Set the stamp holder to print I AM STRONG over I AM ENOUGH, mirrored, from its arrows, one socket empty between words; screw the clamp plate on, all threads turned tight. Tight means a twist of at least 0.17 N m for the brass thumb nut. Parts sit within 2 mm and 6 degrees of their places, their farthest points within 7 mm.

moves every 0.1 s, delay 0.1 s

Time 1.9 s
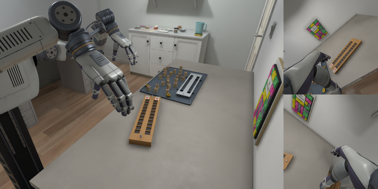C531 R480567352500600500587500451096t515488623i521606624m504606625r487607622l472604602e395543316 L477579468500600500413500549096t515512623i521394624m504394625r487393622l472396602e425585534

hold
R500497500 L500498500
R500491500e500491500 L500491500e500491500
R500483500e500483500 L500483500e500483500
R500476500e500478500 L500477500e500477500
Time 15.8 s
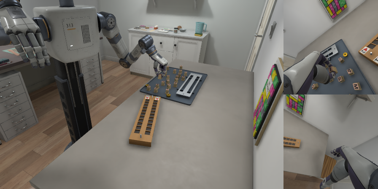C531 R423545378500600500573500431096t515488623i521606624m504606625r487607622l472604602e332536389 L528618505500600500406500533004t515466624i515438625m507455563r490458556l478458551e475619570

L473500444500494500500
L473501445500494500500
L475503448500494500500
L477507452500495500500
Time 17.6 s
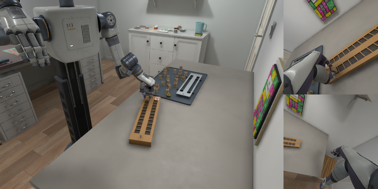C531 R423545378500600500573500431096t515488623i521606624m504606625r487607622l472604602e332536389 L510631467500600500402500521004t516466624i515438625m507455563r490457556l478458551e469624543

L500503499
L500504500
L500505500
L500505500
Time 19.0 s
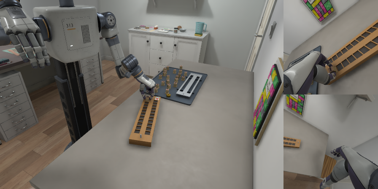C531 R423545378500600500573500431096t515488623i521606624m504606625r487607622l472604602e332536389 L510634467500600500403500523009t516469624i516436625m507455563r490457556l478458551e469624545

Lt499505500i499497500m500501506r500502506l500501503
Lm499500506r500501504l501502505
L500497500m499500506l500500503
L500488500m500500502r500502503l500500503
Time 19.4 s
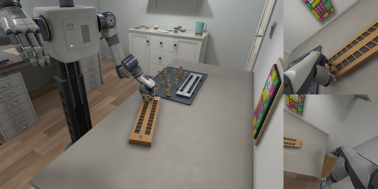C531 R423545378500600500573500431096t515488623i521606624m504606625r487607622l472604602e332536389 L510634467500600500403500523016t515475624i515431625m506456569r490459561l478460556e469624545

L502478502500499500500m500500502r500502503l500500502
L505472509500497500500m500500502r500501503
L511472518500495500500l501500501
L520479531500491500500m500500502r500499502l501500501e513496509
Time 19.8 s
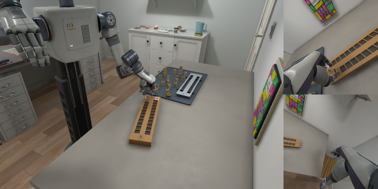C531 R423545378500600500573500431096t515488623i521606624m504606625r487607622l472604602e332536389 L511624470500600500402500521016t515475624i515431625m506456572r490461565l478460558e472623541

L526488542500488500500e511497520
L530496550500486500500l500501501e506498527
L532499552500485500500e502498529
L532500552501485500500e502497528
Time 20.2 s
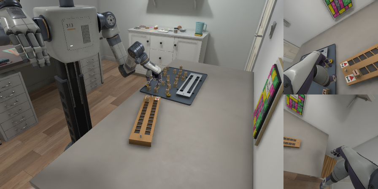C531 R423545378500600500573500431096t515488623i521606624m504606625r487607622l472604602e332536389 L523620488500600499400500503016t515475624i515431625m506457574r490460566l478461559e475622552

L532500552501485500500
L533500553501485500500
L532500552500485500500
L532501553500485500500
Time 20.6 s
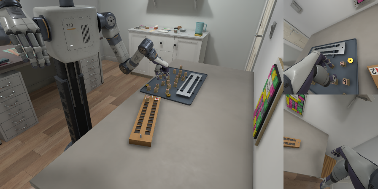C531 R423545378500600500573500431096t515488623i521606624m504606625r487607622l472604602e332536389 L537619511500600500402499480016t515475624i515431625m506457574r490460566l478461560e476621562

L532500552501485499500e504494520
L532500552501485499500e506493519
L533500552501485500500e507493516
L532500552500485500500e508492513
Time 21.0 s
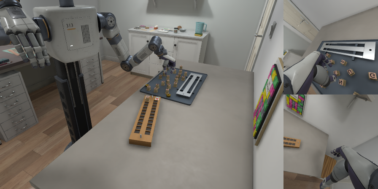C531 R423545378500600500573500431096t515488623i521606624m504606625r487607622l472604602e332536389 L551620533500600500409500459016t515475624i515431625m506457574r490460566l478461560e478618570

L532500553500484499500
L532500553501484499500
L533500552501485500500
L533500552501485500500
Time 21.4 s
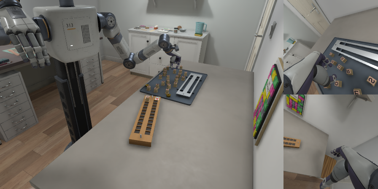C531 R423545378500600500573500431096t515488623i521606624m504606625r487607622l472604602e332536389 L565620555500600500420499440016t515475624i515431625m506457574r490460566l478461560e483614573

L531502550501485499500e516488509
L526509543500488499500e512490508
L520515533500491499500e507494504
L513521520501494500500e501499501
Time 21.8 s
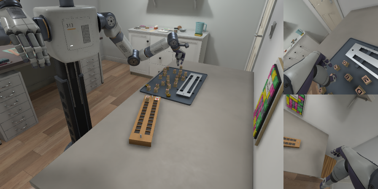C531 R423545378500600500573500431096t515488623i521606624m504606625r487607622l472604602e332536389 L577622576500600499433499425016t515475624i515431625m506457574r490460566l478461560e488610576

L506522509501497500500
L502516502
L500509500
hold
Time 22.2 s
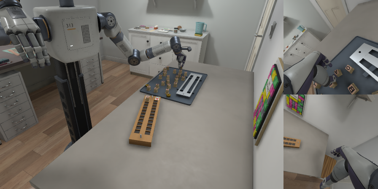C531 R423545378500600500573500431096t515488623i521606624m504606625r487607622l472604602e332536389 L580630580500600500437500423016t515475624i515431625m506457574r490460566l478461560e487611576

hold
hold
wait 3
L500506499
L500511498
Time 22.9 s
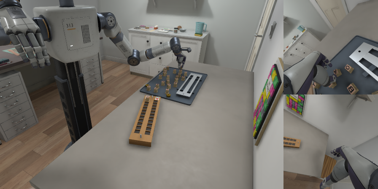C531 R423545378500600500573500431096t515488623i521606624m504606625r487607622l472604602e332536389 L580630579500600500437500423016t515475624i515431625m506457574r490460566l478461560e487611576

L500515498
L500515499
L500513500
L500509501
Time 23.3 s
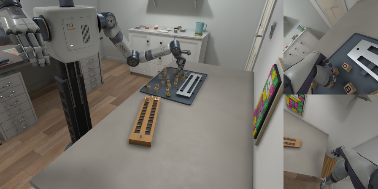C531 R423545378500600500573500431096t515488623i521606624m504606625r487607622l472604602e332536389 L580636579500600500437500423016t515475624i515431625m506457574r490460566l478461560e485613575

L500505500
L500502500
hold
Lt500496500i500504500
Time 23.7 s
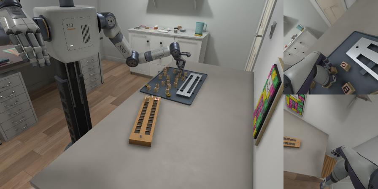C531 R423545378500600500573500431096t515488623i521606624m504606625r487607622l472604602e332536389 L580638579500600500437500423016t515475624i515431625m506457574r490460566l478461560e485613575

hold
Li501504500
Lt500497500i501504500
Li500504500
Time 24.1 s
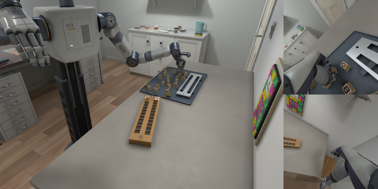C531 R423545378500600500573500431096t515488623i521606624m504606625r487607622l472604602e332536389 L580638579500600500437500423010t515471624i516436625m506456574r490460566l478461560e485613575

Lt500497500i500504500
Lt500497500i500504500
Lt500501500i500501500
Lt500494499i501507498m500500499r500500499l501500499
Lt501487496i502513495m500500497r500500497l501500497
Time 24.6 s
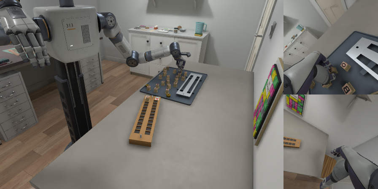C531 R423545378500600500573500431096t515488623i521606624m504606625r487607622l472604602e332536389 L580638579500600500437500423008t515470624i515439626m506456574r490460566l478461560e485613575

L500499500t501483494i502515494
L500494500m500500497r500500497l501500497
L500488500t502484495i503515495m500500497r500500497l501499497
L500482500m500500497
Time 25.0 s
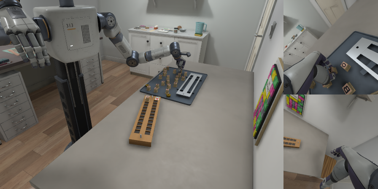C531 R423545378500600500573500431096t515488623i521606624m504606625r487607622l472604602e332536389 L580637579500600500437500423005t515468623i516440625m507456570r490460563l479461556e485613575

L500480500m500500497r500500497l500500498
L500487500i502516494m500500497l500500498
L500495500m500500497r500499497l500500498
hold
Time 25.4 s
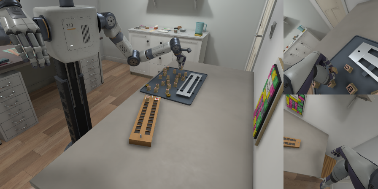C531 R423545378500600500573500431096t515488623i521606624m504606625r487607622l472604602e332536389 L579630579500600500437500423005t515468624i516440625m507456566r490460559l479460553e487611575

Lm500500497r500499498l500499499
hold
hold
L500490499m500499499r500499499l500499499
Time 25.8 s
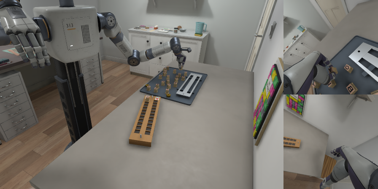C531 R423545378500600500573500431096t515488623i521606624m504606625r487607622l472604602e332536389 L580630579500600500437500423005t515468624i516440625m507456563r490459557l478459552e487611575

L498480497500501500500
L493474489500503500500e504496504
L487475478500506500500r499499499e501498502
L480482464500509500500e495504496
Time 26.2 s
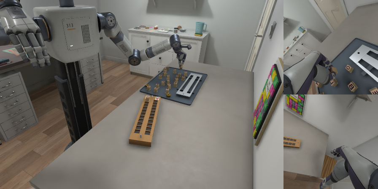C531 R423545378500600500573500431096t515488623i521606624m504606625r487607622l472604602e332536389 L578622576500600500434500425005t515468624i516440625m507455562r490458556l478459551e489610576

L474492454500511500500e490509492
L470498448500512500500
L470499446500513501500
L469500445499513501500
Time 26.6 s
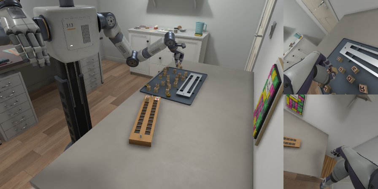C531 R423545378500600500573500431096t515488623i521606624m504606625r487607622l472604602e332536389 L566618556501600500423501437005t515468624i516440625m507455562r490458556l478458551e484615572

L469500446499513500500
L469500446500513500500e493507487
L469500445500514501500e496506485
L470500446500513501500e497506482
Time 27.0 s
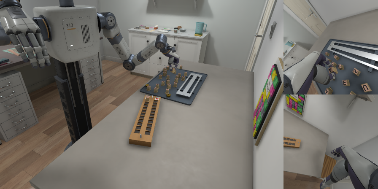C531 R423545378500600500573500431096t515488623i521606624m504606625r487607622l472604602e332536389 L553618533501600501412501453005t515468624i516440625m507455562r490458556l478458551e480618566

L470501445499513501500e497506479
L470500445499513500500e495506474
L469500446500513500500e489509465
L469500446500513501500e485509460
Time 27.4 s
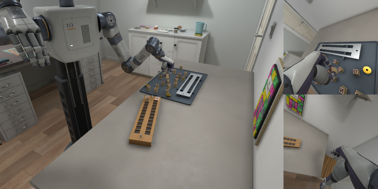C531 R423545378500600500573500431096t515488623i521606624m504606625r487607622l472604602e332536389 L540618509501600500404501471005t515468624i516440625m507455562r490458556l478458551e477621554

L469500445499513501500e486507462
L469500445499514500500e489504466
L469501446500514500500e492501470
L470500446500513500500e494499470
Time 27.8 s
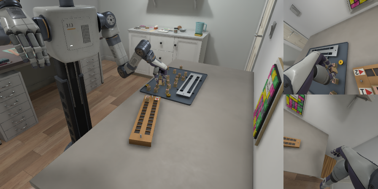C531 R423545378500600500573500431096t515488623i521606624m504606625r487607622l472604602e332536389 L526618486500600500400500490005t515468624i516440625m507455562r490458556l478458551e473623539

L470500447499513500500e494498470
L471503449500512500500t503484495r500499500e493498472
L473506453500511501500e492497476
L479513464499509501500
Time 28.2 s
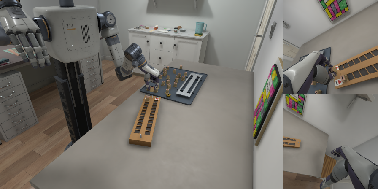C531 R423545378500600500573500431096t515488623i521606624m504606625r487607622l472604602e332536389 L513619463501600501400500509005t516468624i516440625m507455562r490457556l478458551e470622527

L486521476499506500500
R500500501 L493525488499503500500
L498524496
L500517500
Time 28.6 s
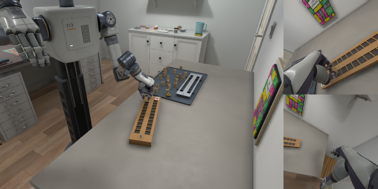C531 R423545378500600500573500431096t515488623i521606624m504606625r487607622l472604602e332536389 L508627454500600500401500517005t516468624i516440625m507455562r490457556l478458551e466623528

L500511501500500500500
L500504500
hold
hold
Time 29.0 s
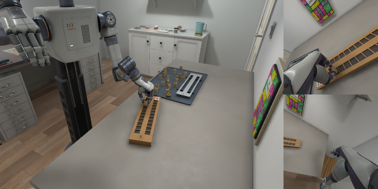C531 R423545378500600500573500431096t515488623i521606624m504606625r487607622l472604602e332536389 L508631454500600500401500517005t516468624i516440625m507455562r490457556l478458551e465623529

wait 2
L500501500500502500500
L500501499500504500500
L499502499500504500500
L499503500
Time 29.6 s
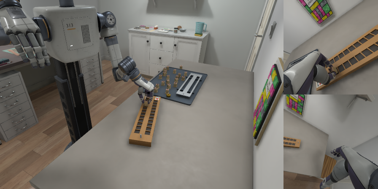C531 R423545378500600500573500431096t515488623i521606624m504606625r487607622l472604602e332536389 L508632454500600500402500520005t516468624i516440625m507455562r490457556l478458551e465624530

L500504500500501500500
L500505500
L500505500
L500503500
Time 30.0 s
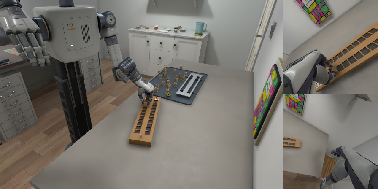C531 R423545378500600500573500431096t515488623i521606624m504606625r487607622l472604602e332536389 L507634454500600500402500522005t516468624i516440625m507455562r490457556l478458551e465624531

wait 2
Lt501490497i501510497
Lt500498499i500502499
Lt500502500i500498500
Lt500503500i500497500
Lt500505500i500494500m500500501r500501501l500500501
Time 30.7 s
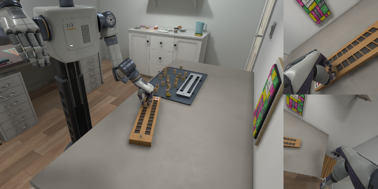C531 R423545378500600500573500431096t515488623i521606624m504606625r487607622l472604602e332536389 L507634454500600500402500521008t516470624i516438625m507455562r490457556l478458551e465624531

Lt500505500i500494500m500501505r500502503l500501504
Lt499503500i499496500m500501506r500503504l500501503
Lm500500506r500501506l501502505
L500497500m500500506l501500503
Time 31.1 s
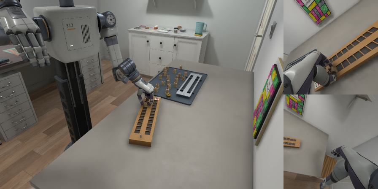C531 R423545378500600500573500431096t515488623i521606624m504606625r487607622l472604602e332536389 L507634454500600500402500521015t516474624i515432625m507456568r490460560l478460554e465624531

L500488500m499500505r500501503l500500503
L502478502500499500500m499501503r500500502l500500502
L506472507500497500500m500500502r500500502
L512472516500495500500r500500502e514495495
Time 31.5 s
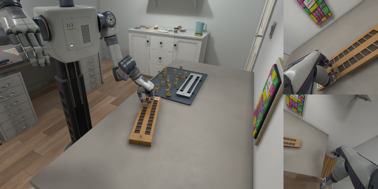C531 R423545378500600500573500431096t515488623i521606624m504606625r487607622l472604602e332536389 L508628455500600500402500520015t515475624i515432625m506457573r490460564l478460558e467623528

L521478528500491500500l501500501e515497504
L530487539500487500500e513499513
L534495546500485500500l501501501e510500519
L537499549500484500500e510500522
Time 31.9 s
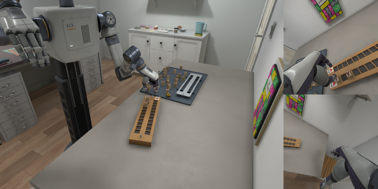C531 R423545378500600500573500431096t515488623i521606624m504606625r487607622l472604602e332536389 L518620468500600499400500506016t515475624i515432625m507456574r490460566l479460559e472622533

L537500550501484500500e510500522
L537500549501484500500e510499521
L537500549500483500500e510498520
L536500549500484500500
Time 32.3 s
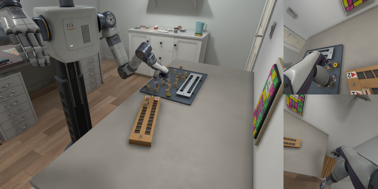C531 R423545378500600500573500431096t515488623i521606624m504606625r487607622l472604602e332536389 L534620489500600500402500482016t515475624i515432625m507456574r490460566l479461560e476622542

L537500549501484500500
L537500549501484500500
L538500549501483499500
L537500549500483499500e514493515
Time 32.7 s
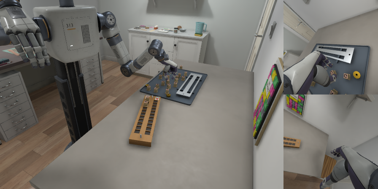C531 R423545378500600500573500431096t515488623i521606624m504606625r487607622l472604602e332536389 L550620510499600500409499459016t515475624i515432625m507456574r490460566l479461560e481620548

L536500549500484499500
L536500548501484500500
L536500548501484500500
L535503546500485499500
